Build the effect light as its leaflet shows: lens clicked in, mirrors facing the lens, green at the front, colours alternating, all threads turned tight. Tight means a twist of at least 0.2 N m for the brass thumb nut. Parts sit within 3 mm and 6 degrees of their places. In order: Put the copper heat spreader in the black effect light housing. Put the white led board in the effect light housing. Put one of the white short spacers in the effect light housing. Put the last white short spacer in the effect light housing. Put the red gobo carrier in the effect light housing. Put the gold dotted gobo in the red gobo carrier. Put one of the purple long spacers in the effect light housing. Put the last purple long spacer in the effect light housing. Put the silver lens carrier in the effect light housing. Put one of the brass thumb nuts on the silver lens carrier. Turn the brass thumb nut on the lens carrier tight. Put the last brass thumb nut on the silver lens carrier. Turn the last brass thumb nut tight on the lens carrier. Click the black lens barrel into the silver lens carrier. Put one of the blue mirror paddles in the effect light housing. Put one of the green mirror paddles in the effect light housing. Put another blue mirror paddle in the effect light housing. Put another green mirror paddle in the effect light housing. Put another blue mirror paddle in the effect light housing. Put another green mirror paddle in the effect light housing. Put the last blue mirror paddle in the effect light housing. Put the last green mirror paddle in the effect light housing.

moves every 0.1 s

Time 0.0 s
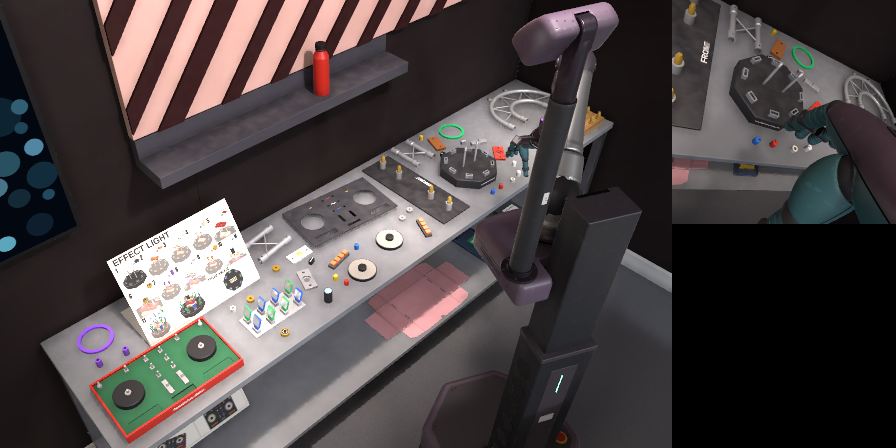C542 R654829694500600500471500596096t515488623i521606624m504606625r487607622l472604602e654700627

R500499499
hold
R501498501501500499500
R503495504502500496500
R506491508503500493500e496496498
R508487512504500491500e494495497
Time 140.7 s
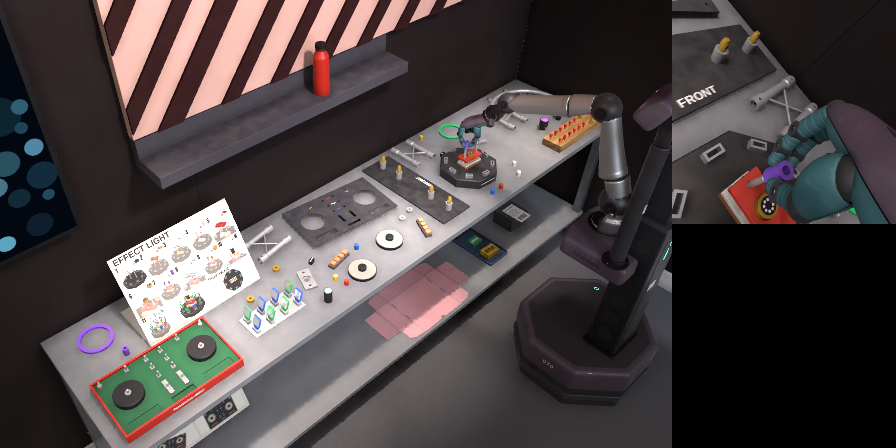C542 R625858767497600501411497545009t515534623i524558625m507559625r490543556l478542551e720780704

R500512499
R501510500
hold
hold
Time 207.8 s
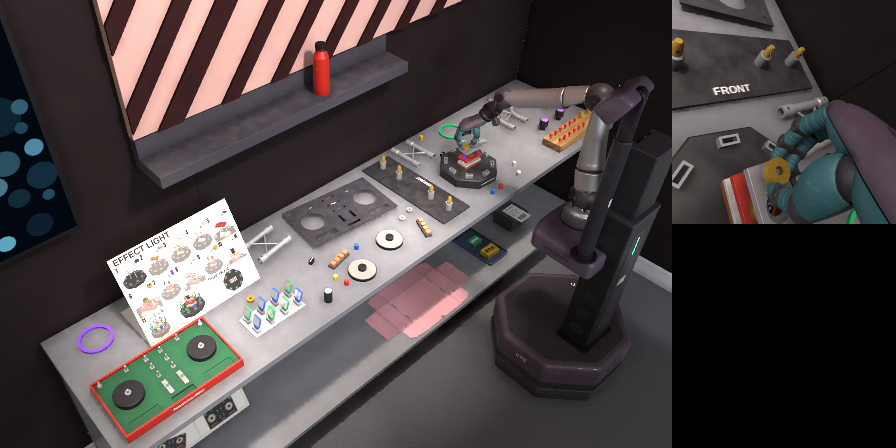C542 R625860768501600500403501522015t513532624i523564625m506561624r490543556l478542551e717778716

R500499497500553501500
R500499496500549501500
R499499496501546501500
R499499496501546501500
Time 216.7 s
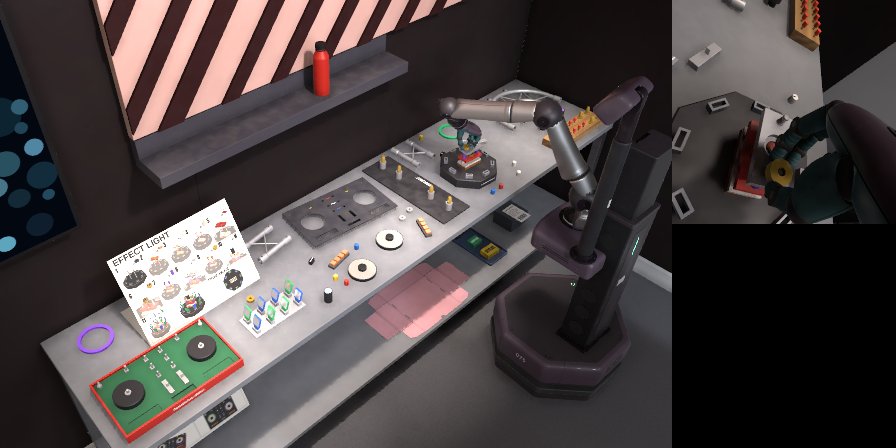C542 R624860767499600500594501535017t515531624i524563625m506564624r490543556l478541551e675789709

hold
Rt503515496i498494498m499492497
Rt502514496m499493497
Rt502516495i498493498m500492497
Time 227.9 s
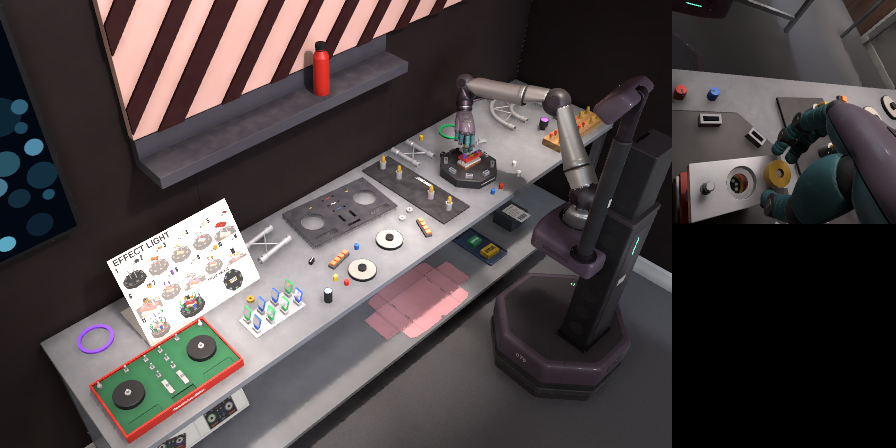C542 R625861767500600500502500400034t515523625i524571625m506572625r490540566l479539559e695801749

hold
hold
hold
Rt500511500i500490500m500490500
Rt500513500i500489500m500489500
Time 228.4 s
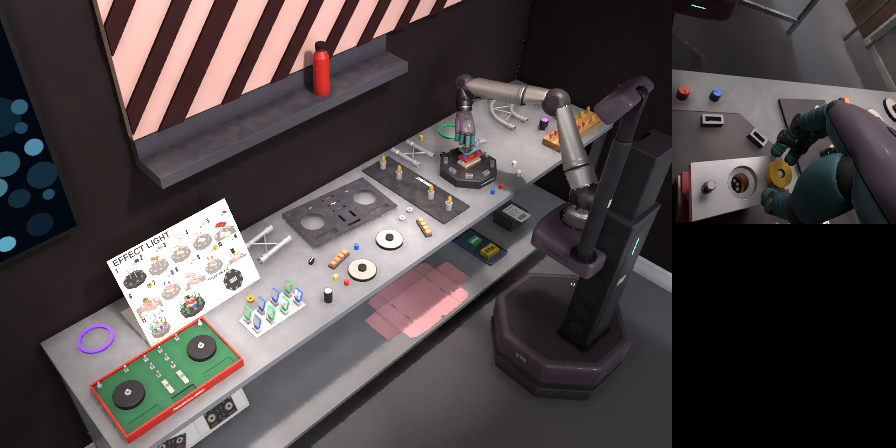C542 R625861767500600500503500400024t515527625i524566625m506567625r490540566l479539559e695802749

Ri499489500m500489500
Rt500504498i499500499m500501499
Rt501512495i498497498m500498497r500501498l500500498
R500500499500504500500t502520492i498494497m500495496r500500497l501500497
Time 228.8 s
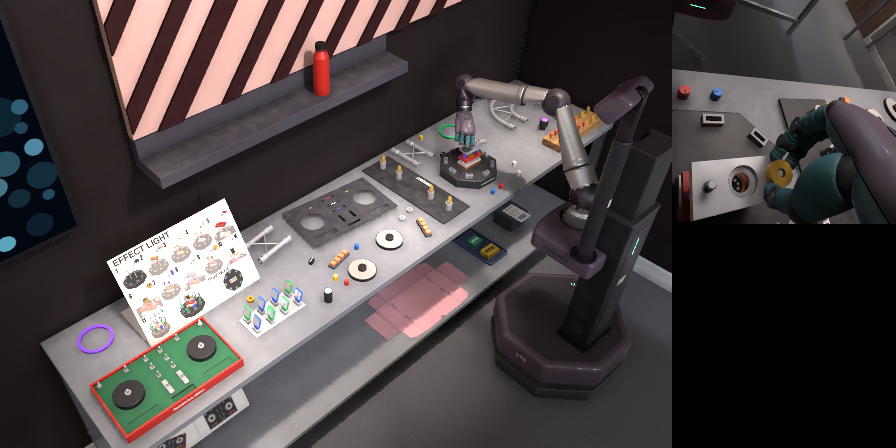C542 R625861767500600500503500400019t515530624i523564625m506564624r490540565l478539558e695802749

R500499499500523500500t502520493i499492497m500493497
R500498498500545500500t502520493i499490497m500492497r500500497l501501497
R501498498500562501500r500500497
R501498498500571501500m500493498l500500498
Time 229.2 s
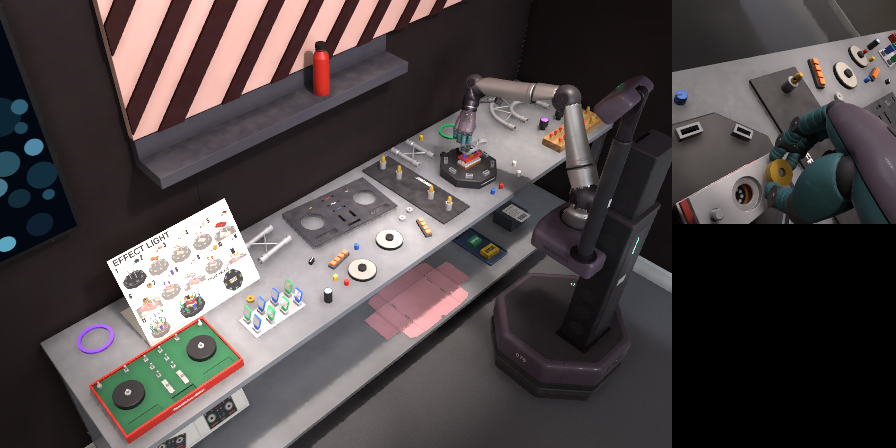C542 R625861767500600501459501409017t515531624i524563625m506563624r490540561l479540555e702796745

R501498499500575501500r500500497l500500498
R500498499499577501500
R500498499500577501500r500501497l500501498
R501499499500576501500
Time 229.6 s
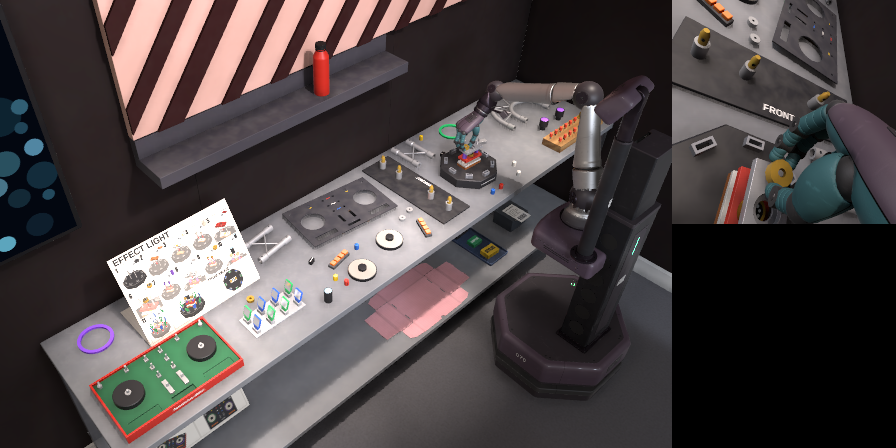C542 R625861767501600500405501467017t514530624i524562625m506563624r490541558l479541553e712783728

R501498499500570501500
R501498500501564502500t504521493i498492497r500501499l500501498
R501498500501558501500
R501498500501553501500
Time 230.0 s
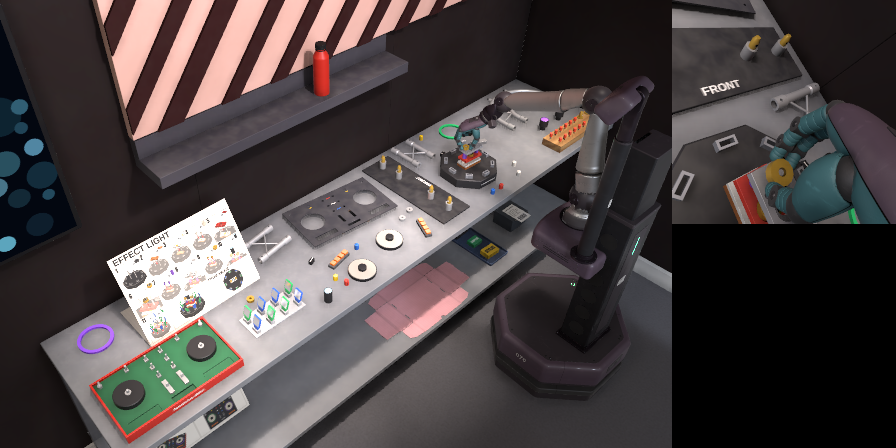C542 R625861767501600499406501535017t515531624i524563625m506563624r490542557l478542551e713776708

R500498499501549501500r499501499
R500498499501546501500e490498473
R500498499501546501500
R500498499501547501500e483501483
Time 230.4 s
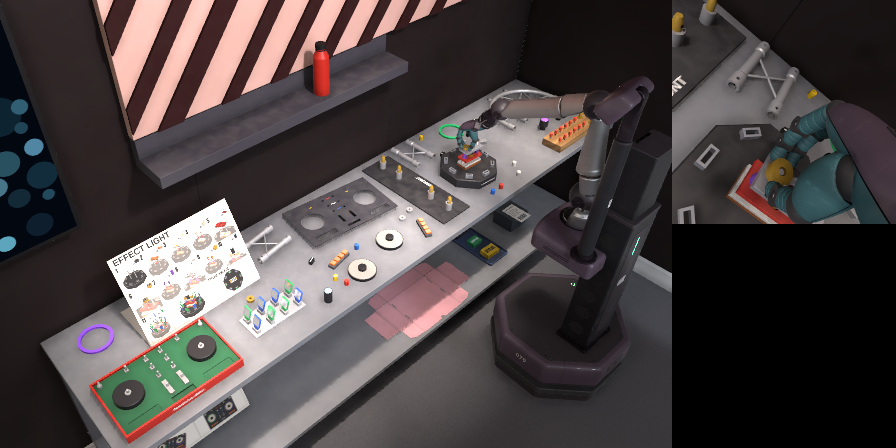C542 R625861766500600498435501576017t515532624i524564625m506564625r490542556l478542551e711775700

R500498500501549501500
R500498500502555500500t503518494i499490497m499491497r500501500
R501498501502564499500
R501498501502571499500
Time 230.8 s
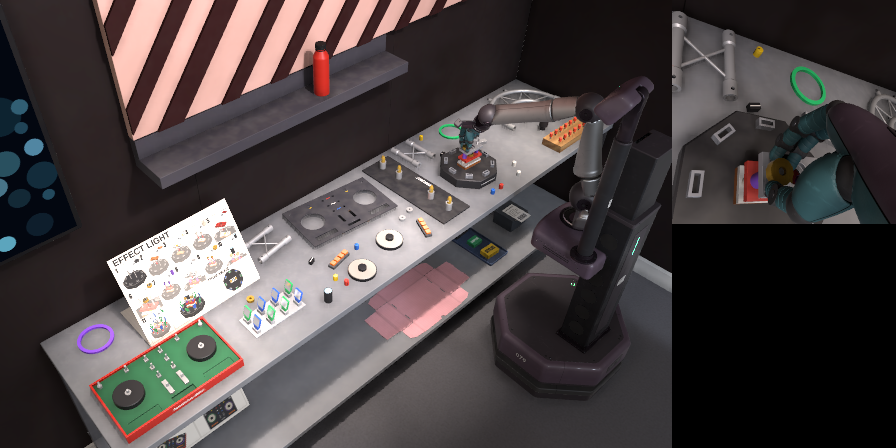C542 R625861766500600498489502599017t515532624i524564625m505563625r490543556l478542551e704776698

R501498501502575499500
R501498501501576499500
R501498500501577499500
R502498500501577499500
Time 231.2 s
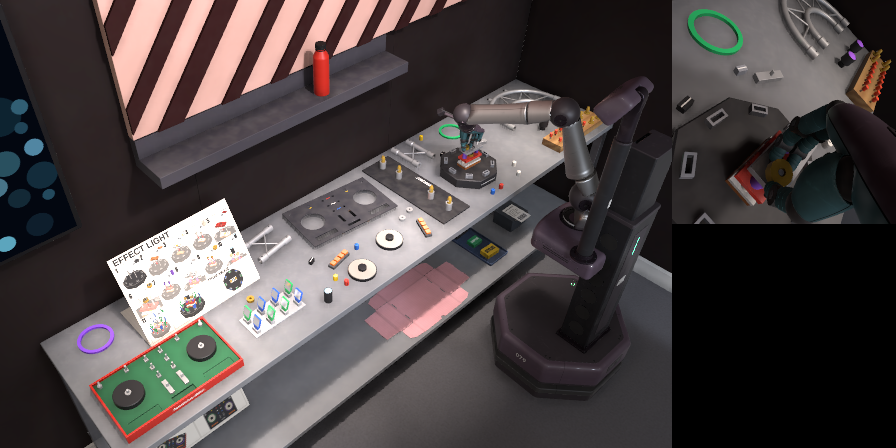C542 R624861767499600499565501576017t515531624i524563625m505562624r490543556l478542551e685782701

R502498500500576499500
R502498499500560499500
R502498499499538498500
hold
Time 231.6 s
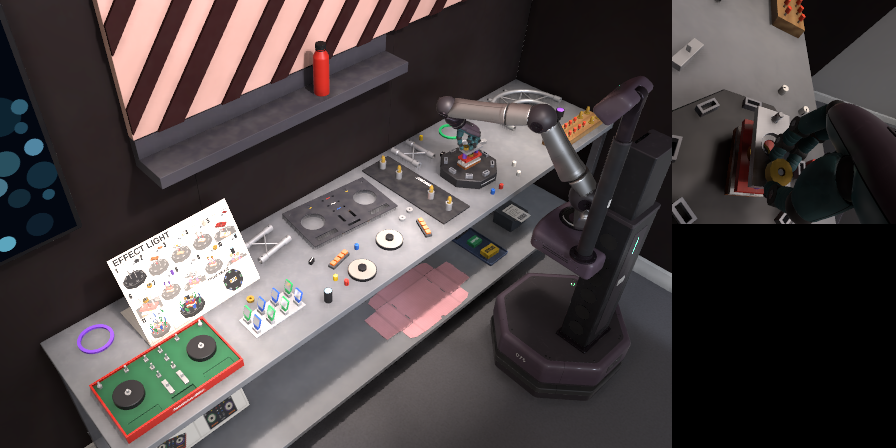C542 R624861767499600500597501525017t516531624i524563625m505562624r490543556l478542551e670791707

hold
R502498499500502500500
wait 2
Rt500518494m501494497
R502498500500501500500t500508498i499496499m500497499
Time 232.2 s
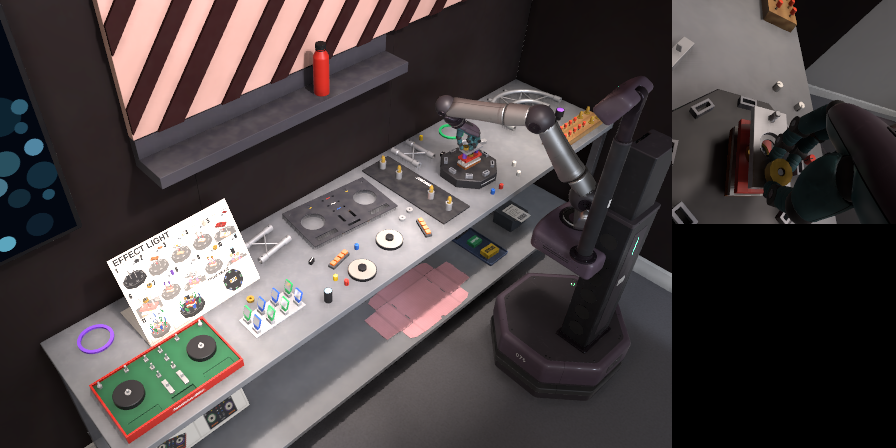C542 R624861767499600500598500522017t516531624i524563625m506562624r490543556l478542551e669792708

Rt500499500i500501500m500501500
R502498500500496500500t500497500i500503500m499502500
R501498500500477500500t500496500i500505500m500505500
R501498499500455500500t500494500i500507500m500507500r500499502l500499501
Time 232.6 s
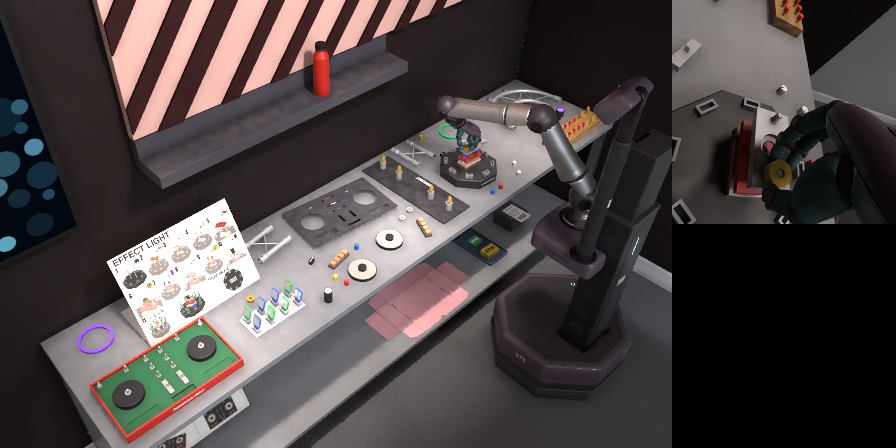C542 R625861767499600500595501532025t516527624i524567625m505566625r490543556l478542551e670792707

R501499499500437500500t499495500i500504501r500500504l501498505
R501499499501428500500m501503501r500499504l500499504
R501499499501424500500i499500500r500497505l500500505
R501499499501423500500r500497504l500499504
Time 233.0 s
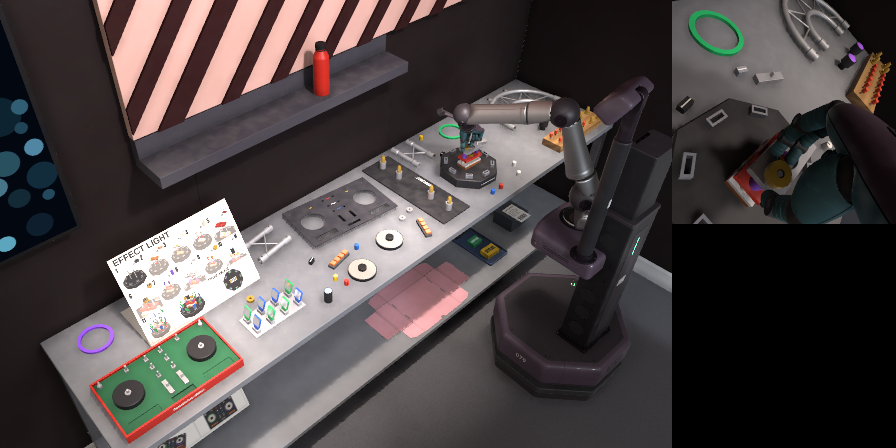C542 R625861767499600499547501588032t515523624i524570625m506570625r490540562l478540556e685782700

R501499499501423500500r500499504l501499504
R501499498501425500500m500501500r500500502
R501499498502432501500r500500502
R502499498502440501500
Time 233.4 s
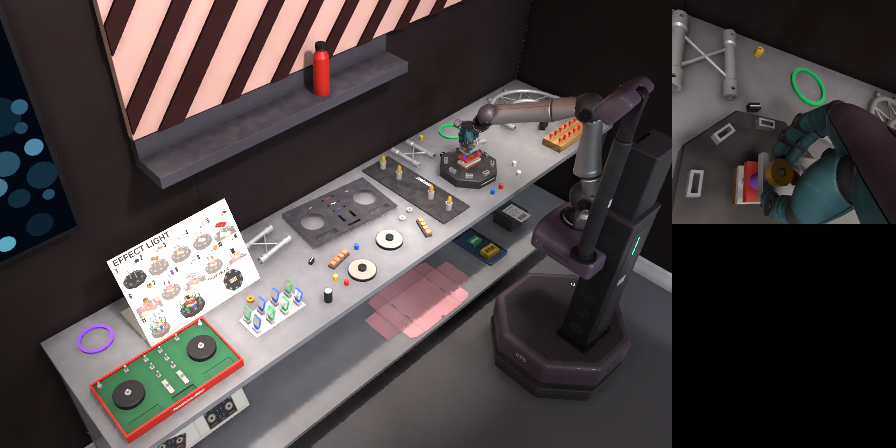C542 R625861766501600498471502596033t515523624i524570625m506571626r490540565l479539559e703776697

R502499499501446501500r500500501l500500501e529496504
R501498501501450501500
R501498502501453501500e519499517
R501498502501454502500
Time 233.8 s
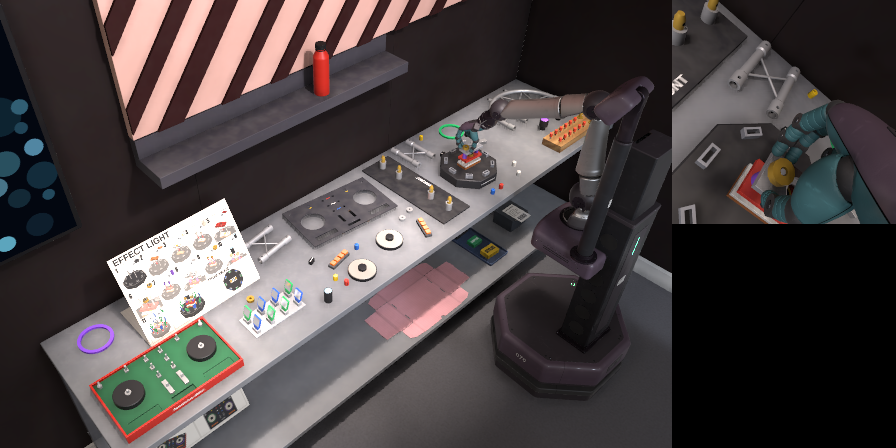C542 R625861766502600499426502567033t515523624i524570625m506571625r490540566l478539560e710775699

R501498502500453502500
R501498502500450502500
R500498501500448502500
R500498500500442502500e506513552
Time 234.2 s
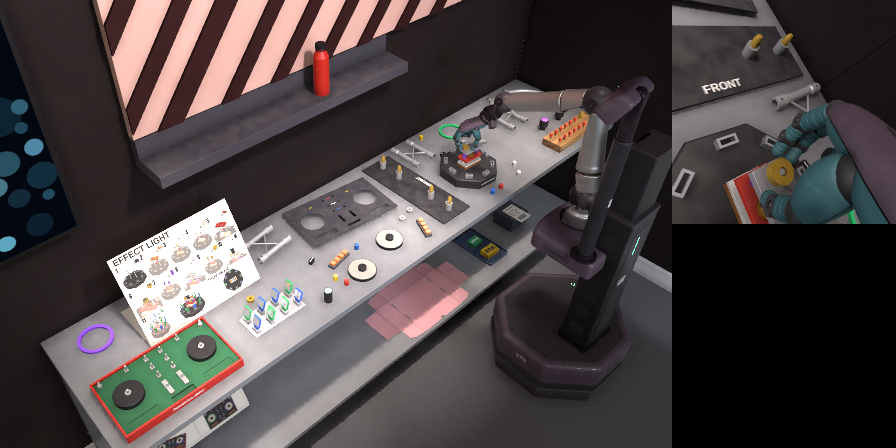C542 R625861767502600500402502520033t515523624i524570625m506571625r490540566l478539560e713776708

R500498500499435502500
R500498501499429502500
R501498501498425502500
R502498501498424501500
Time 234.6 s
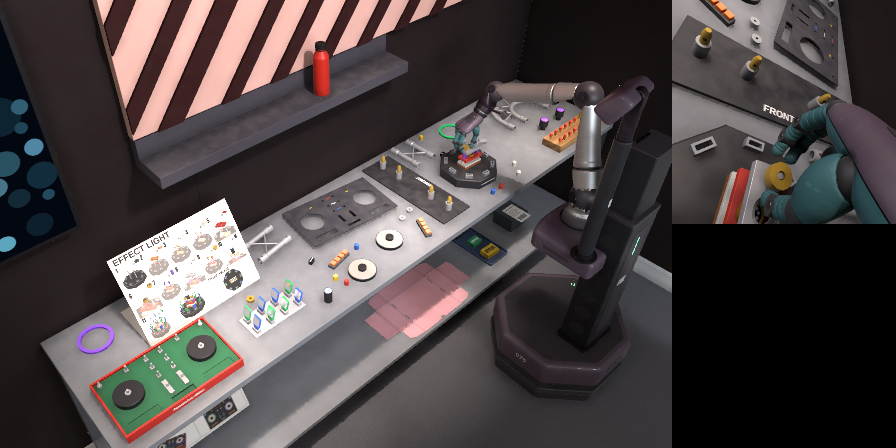C542 R624861766500600501415501448033t515522624i524570625m506571625r490540566l478539560e713783728

R502499501499424500500
R502500501499424500500
R502500501499425500500
R502500501499440499500
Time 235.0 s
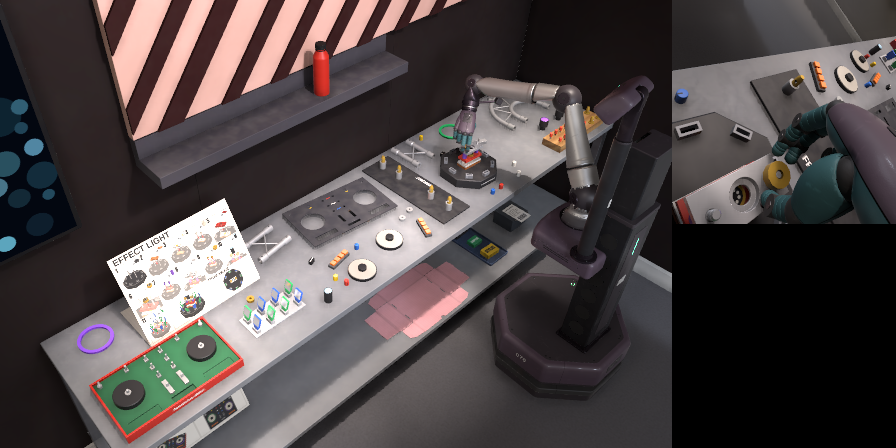C542 R624861767498600501480500402033t515522624i524570625m506571625r490540566l478539560e703797746

R502500501499463499500
hold
hold
R501500500500498499500
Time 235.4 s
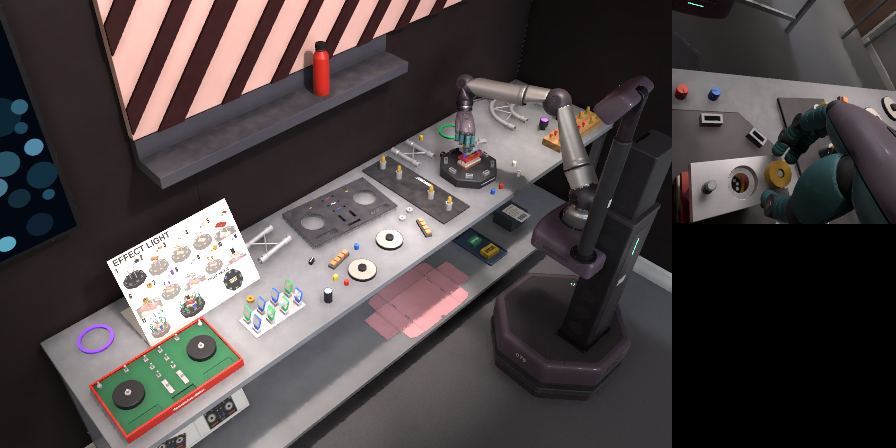C542 R625861767499600500502500400033t515522624i524570625m506571625r490540566l478539560e696802750

hold
hold
Rt500502500i500499500m500497500
R501499499t500512500i500489500m500488500
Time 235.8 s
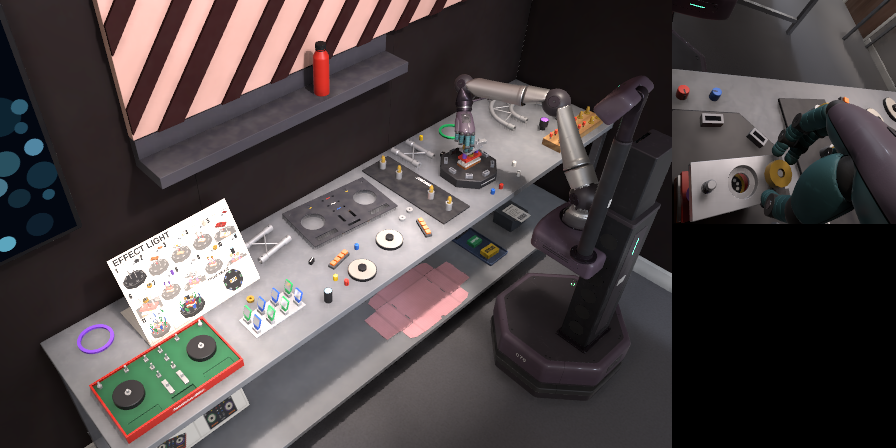C542 R625861767500600500502500400031t515524624i524570625m506570626r490540566l478539560e696803750

Rm500488500
Rt500502500i500499500m500498499
Rt501507497i499500499m500499498r500501499l501500499
R501500500500504500500t502516494i499497497m500496496r500500497l501500497
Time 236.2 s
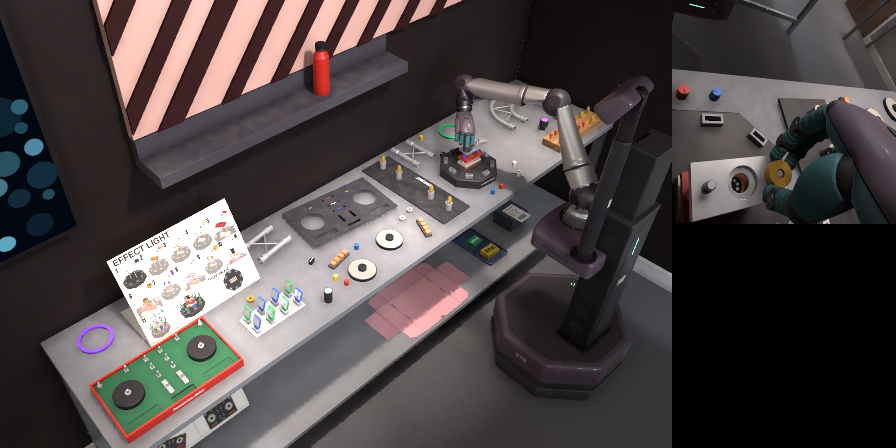C542 R625861767500600500502500400020t515528624i523564625m506563625r490540565l479539559e696802750

R501499499500522500500t502521493i499492497m500492496
R501499499500544500500t502519494i499493498r500500497l501500497
R501498498500562500500t502519494i499492498m499492497r500500497l501500497
R501498498500572501500
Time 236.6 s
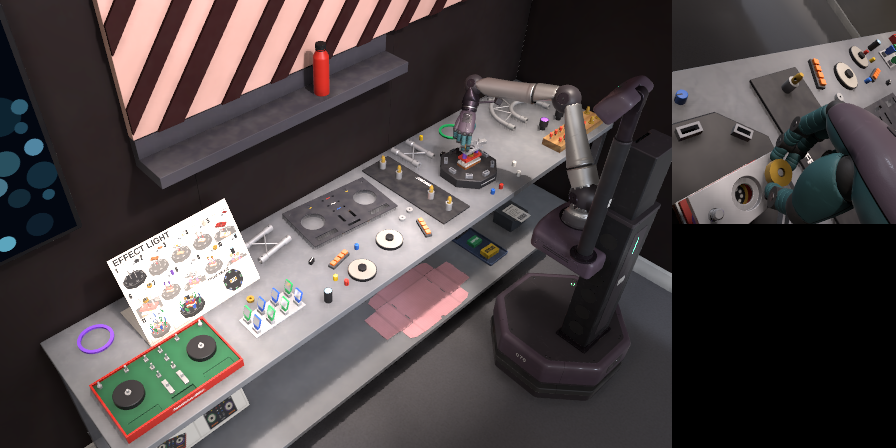C542 R625861767501600501459501409017t515530624i523563624m506562624r490540561l479539555e703797747

R501498499500576501500r500500497l500500498
R501499499500577501500m500493498r500501497l500500498
R501499499499577501500l500500498
R501499499500576501500
